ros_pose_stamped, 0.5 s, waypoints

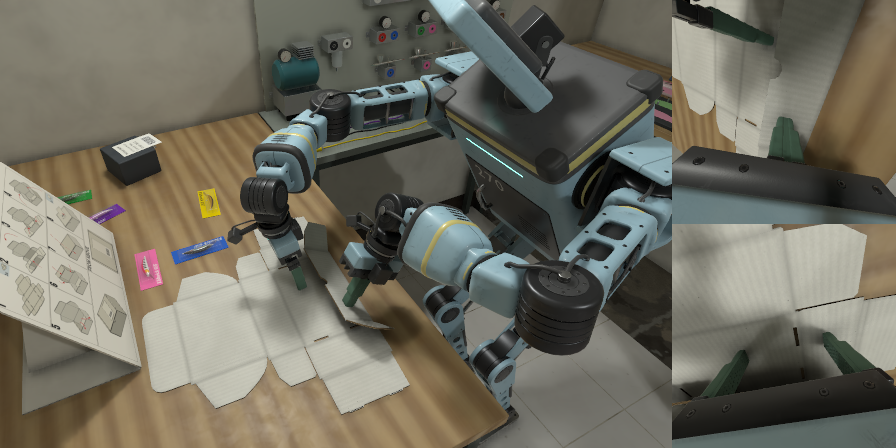R 598 -97 836, -19 0 -98, -2 -100 0, 104. L 534 58 855, 47 -1 -88, -88 3 -47, 0. Base. Camera 826 596 1550, -34 -69 -63, -90 44 -1
right_pose: {position: {x: 0.5979, y: -0.0974, z: 0.8362}, orientation: {x: -0.995, y: 0.008, z: 0.095, w: 0.002}}
right_gripper: {position: 0.1036}
left_pose: {position: {x: 0.5338, y: 0.0576, z: 0.8547}, orientation: {x: -0.675, y: 0.696, z: -0.175, w: 0.171}}
left_gripper: {position: 0.0000}
base: {forward: 0.0000, left: 0.0000, turn_left: 0.000}

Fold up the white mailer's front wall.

right_pose: {position: {x: 0.5963, y: -0.0989, z: 0.8183}, orientation: {x: -0.994, y: -0.003, z: 0.106, w: 0.003}}
right_gripper: {position: 0.1040}
left_pose: {position: {x: 0.5401, y: 0.0605, z: 0.8447}, orientation: {x: -0.678, y: 0.695, z: -0.168, w: 0.171}}
left_gripper: {position: 0.0001}
base: {forward: 0.0000, left: 0.0001, turn_left: 0.000}
